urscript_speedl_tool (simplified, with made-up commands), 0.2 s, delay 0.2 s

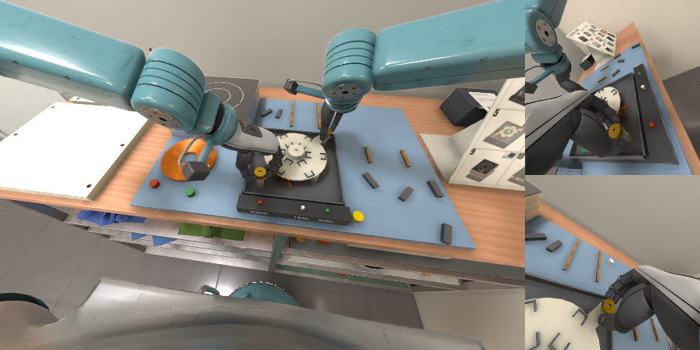R 170 312 361, 1 100 0, 56 0 83, 28, tips 15 25 124, 24 68 125, 6 68 126. L -6 311 224, -1 100 0, -93 0 -37, 29, tips 15 -25 125, 24 -68 125, 6 -69 125. Base. Camera 390, 0 82 57, 100 0 0

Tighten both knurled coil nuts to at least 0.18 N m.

right: speedl(in_tool([0.002, -0.002, 0.000, -0.01, -0.02, -1.83]), a=5)
right: rq_move(180)
right: set_thumb([0.000, 0.000, 0.000])
right: set_index([0.000, 0.000, 0.000])
right: set_middle([0.000, 0.000, 0.000])
left: speedl(in_tool([-0.001, -0.001, -0.002, 0.01, 0.02, -1.85]), a=5)
left: rq_move(177)
left: set_thumb([0.000, 0.000, 0.000])
left: set_index([0.000, 0.000, 0.000])
left: set_middle([0.000, 0.000, 0.000])
set_base([0.000, 0.000, 0.00])
